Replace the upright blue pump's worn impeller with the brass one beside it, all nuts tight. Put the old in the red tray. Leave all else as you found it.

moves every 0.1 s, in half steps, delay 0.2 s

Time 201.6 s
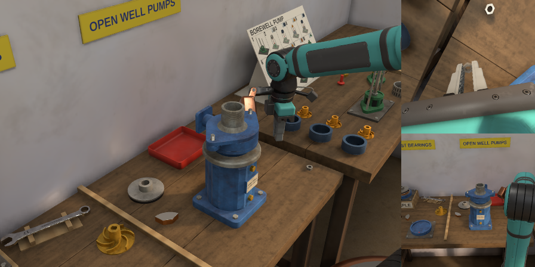C532 R553669510500600500513500401016

R508548500
R504530500
R502516498
R500506498
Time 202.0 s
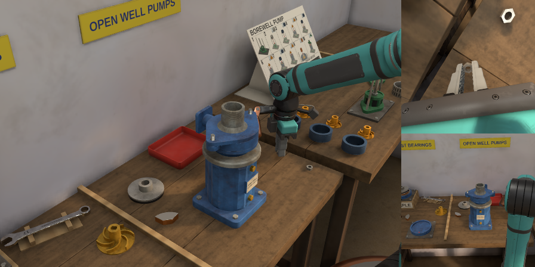C532 R556683512500600500517500401016

hold
hold
R500500498500500500511
hold
hold
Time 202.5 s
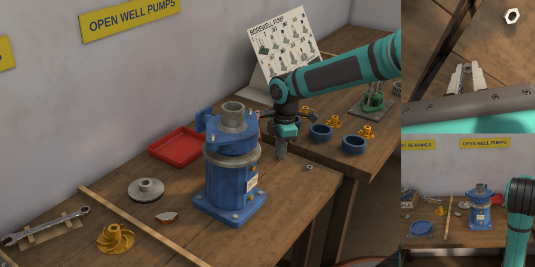C532 R556685512500600500517500401016

hold
R500492498
R500480498
R496456494
R488428488500504500500
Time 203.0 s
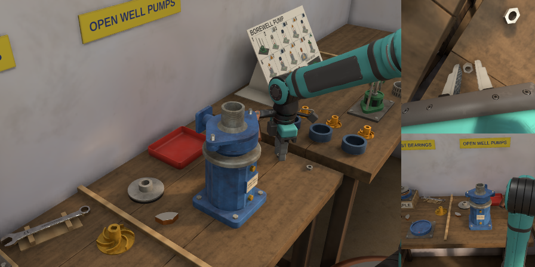C532 R556685512500600500517500401027

R476402480500508500500
R468378474500510502500
R462364468500510502540
R458358466500512500540
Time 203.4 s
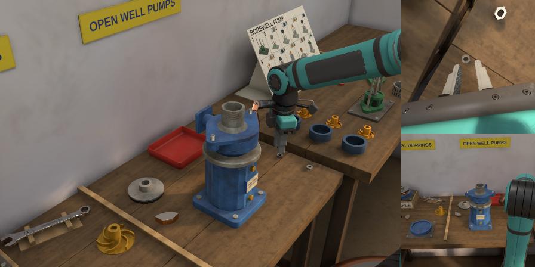C532 R555677511500600500516500401027

R456358464500512500540
R456360462500514500524
R454360458500516500500
R452362452500520500500
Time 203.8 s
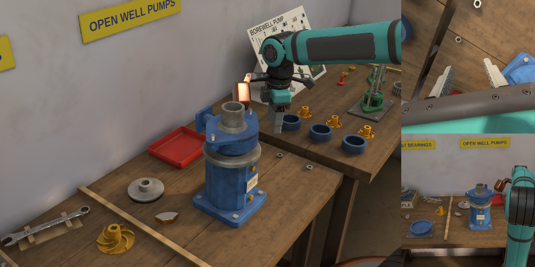C532 R548654506500600500509500400059

R446368444500524500500
R442376434500530500500
R436390420498538500500
R430408404498546502500
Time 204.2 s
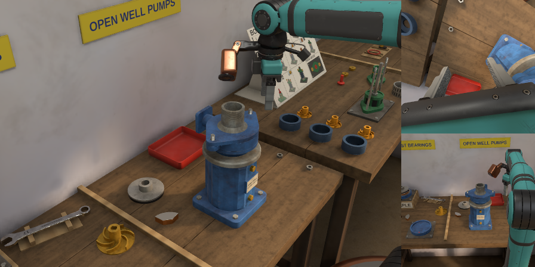C532 R539627497500600501497501400072

R429430392500552502500
R427454384500556502500
R433476386500556500500
R438494396498552500500
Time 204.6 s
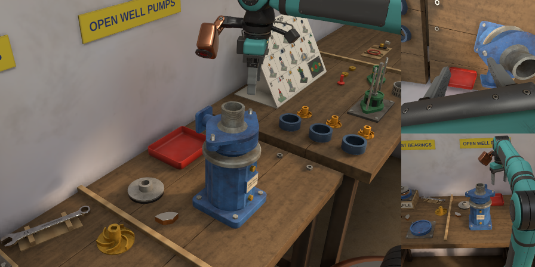C532 R527610482500600501472501404072

R452510416498542502500
R468526442498530502500
R484542466
R492556484500508500500
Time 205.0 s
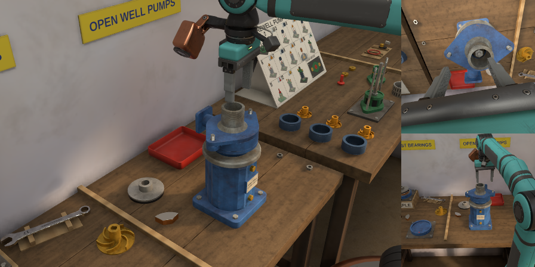C532 R516608464500600501444501417072

R498558494
R500548498
R502530498
hold
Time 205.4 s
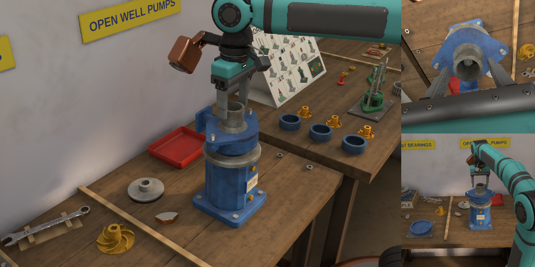C532 R514616459500600501437501422072

R502502498500500502460
R502498500500500502460
R502498500500500500460
R502498500500500500460
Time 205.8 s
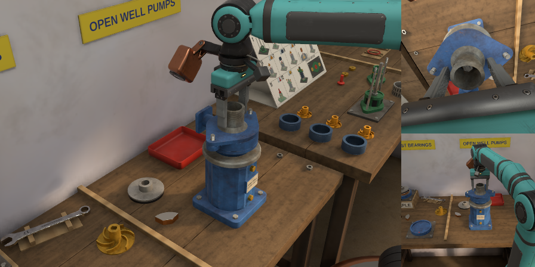C532 R514620459500600500437500422071

R502498500500500500490
R502498500500500500490
R502498500500500500490
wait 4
R502490500
R502480500
R502458498
R502438498
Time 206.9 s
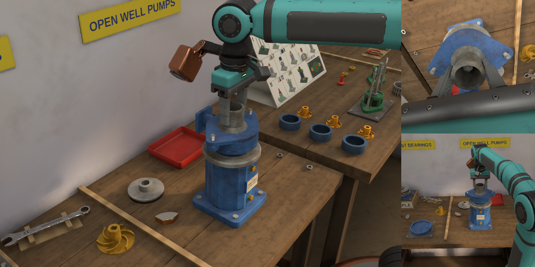C532 R514620459500600500437500422054

R504432500500498500500
R504430508500496502500
R508444528500486500500
R512458550500478500500
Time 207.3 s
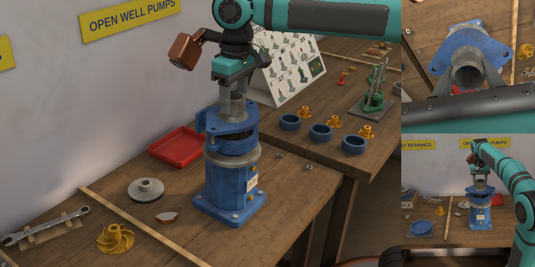C532 R514613459500600500437500422054

R518472578500466500500
R522482600500460500500
R527490620500454500500
R529504630500454500500
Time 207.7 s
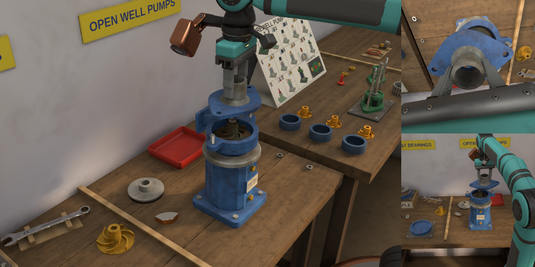C532 R516606469500600500450500413054

R531524626500462500500
R527546616500476500500
R526572598500492500500
R522596584500506500500
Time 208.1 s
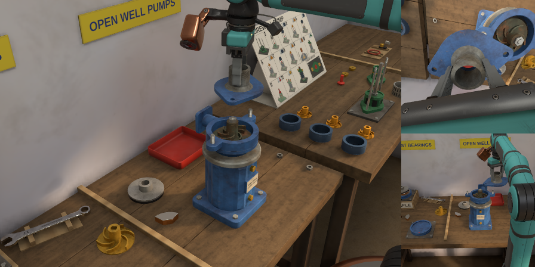C532 R520609491500600500474500403054

R518616564500520500500
R514628548500530500500
R508634532500536500500
R504634522500538500500
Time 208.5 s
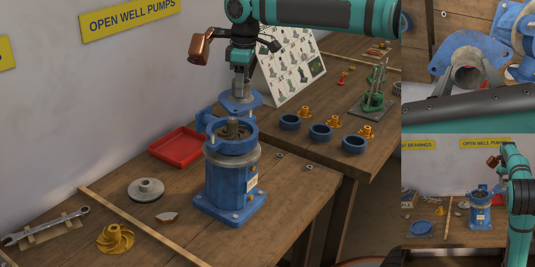C532 R523628505499600500470500405054

R502624512500536500500
R500614508500532498500
R500600504500528498500
R500584502500524500500
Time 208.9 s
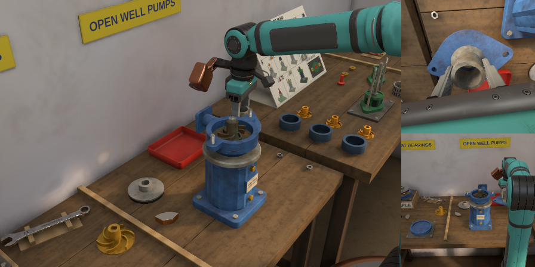C532 R524649510499600500452500412054

R500566500500518500500
R500550500
R500532498500506500500
R500518498
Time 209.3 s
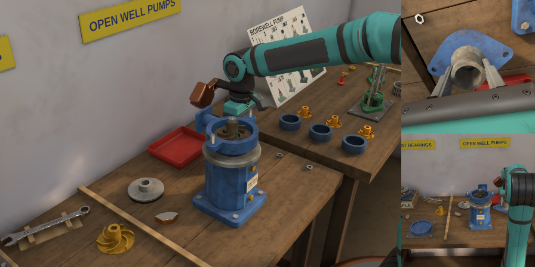C532 R523668511500600500439500421054

R502504498
hold
R502492498
hold
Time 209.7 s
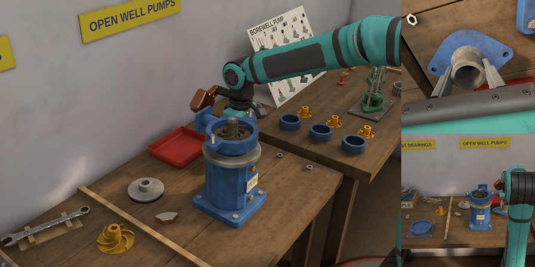C532 R523673511500600500437500422054

hold
hold
hold
R500488496
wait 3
R500500498
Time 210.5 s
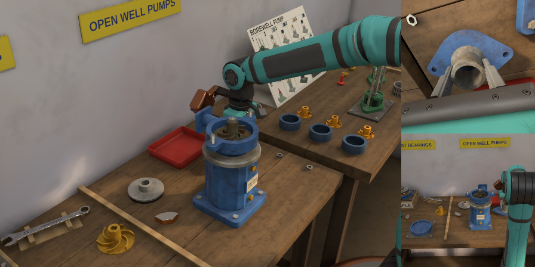C532 R523672511500600500437500422054

R500508498
R502512498
R502508498
R502502498
R500498498
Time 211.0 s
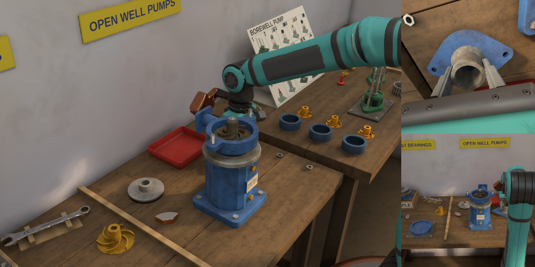C532 R523675511500600500437500422054

hold
hold
R502500498500500500514
hold
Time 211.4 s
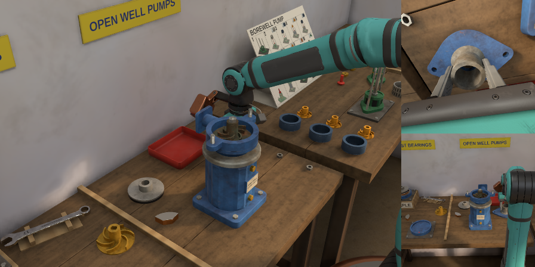C532 R523677511500600500437500422054

hold
hold
R500496498
R500486498
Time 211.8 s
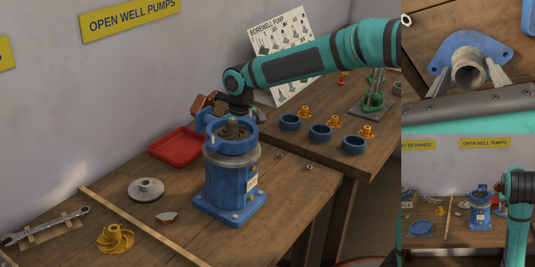C532 R523677511500600500437500422068

R500472498
R502450498
R502430496502504500500
R500414488500518500500
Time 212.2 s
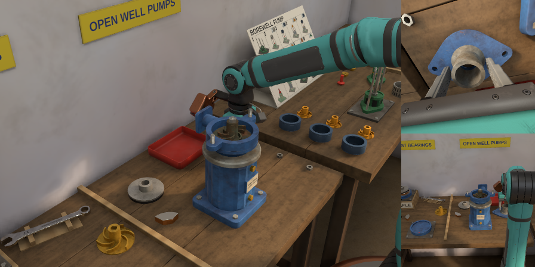C532 R523675511500600500437500422068

R498402476500536500500
R496386466500556500500
R494372458500570500460
R494362452500580500500
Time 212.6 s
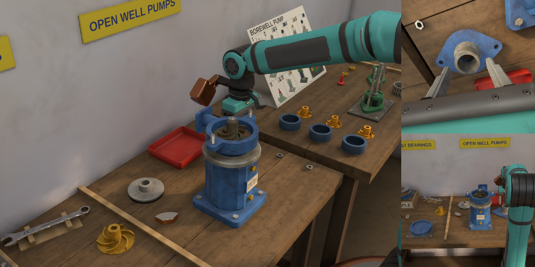C532 R523662509500600500430500428068

R494360446500584500500
R490368434500594500500
R486380418500602500500
R482400404500608500500
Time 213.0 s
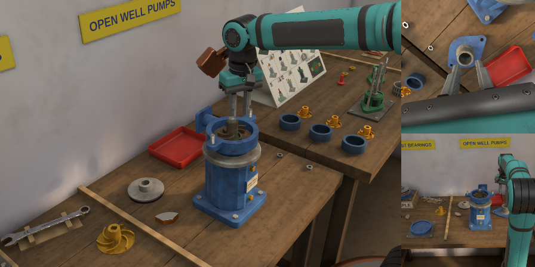C532 R522639502500600500406500466028

R480418396500610500500
R479436390500612500500
R479450386498610500500
R479460390498604500500
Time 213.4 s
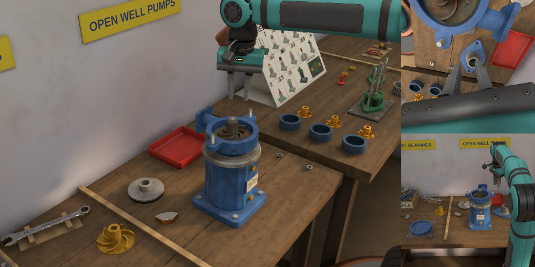C532 R519621487500600501404500528028

R480470400498594500500
R484482418498576500500
R486494436498558500500
R492506460498536500500
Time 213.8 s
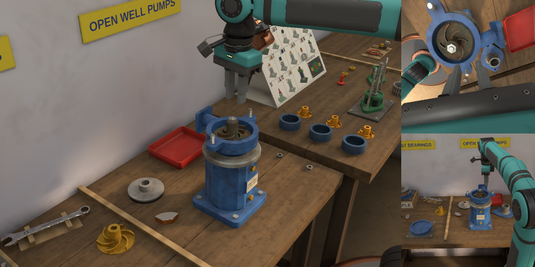C532 R516613468500600501440499580028

R496516480
R500514492
R502508498
hold
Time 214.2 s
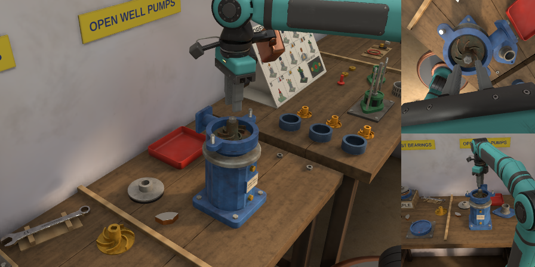C532 R514613459500600500463500593028

hold
hold
hold
hold
hold
